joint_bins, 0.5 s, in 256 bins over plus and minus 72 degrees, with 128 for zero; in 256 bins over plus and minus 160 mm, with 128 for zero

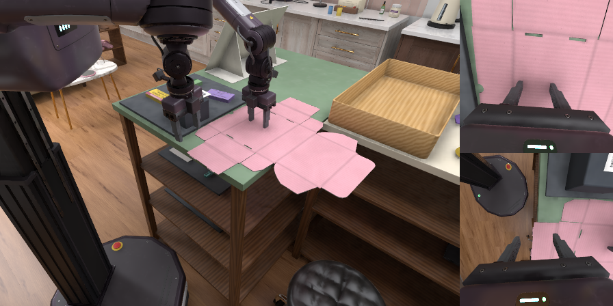R joints 89 -9 -111 97 -66 -7 48, 311 121 92, 4 7 -100, 53 84 8, 68. L joints 85 43 -121 79 -55 -4 -4, 525 313 16, 7 8 -99, 74 -67 0, 55. Torso joints 849. Base. Camera 455 -563 544, -3 79 -61, 100 4 1

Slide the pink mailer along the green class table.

128 128 127 128 129 127 128 104 126 124 129 134 126 123 145 128 129 128 128 128
